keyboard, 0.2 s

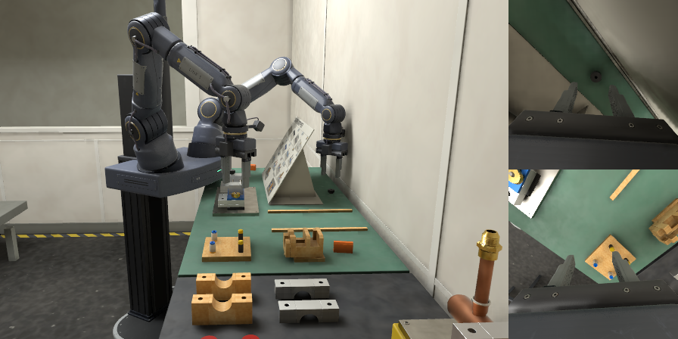R -51 287 1049, 0 100 0, 75 0 -66, 62. L 290 370 1466, 0 100 0, 73 0 -68, 52. Base. Camera 449, 0 24 97, 100 0 0

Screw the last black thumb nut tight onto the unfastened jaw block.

L> f16
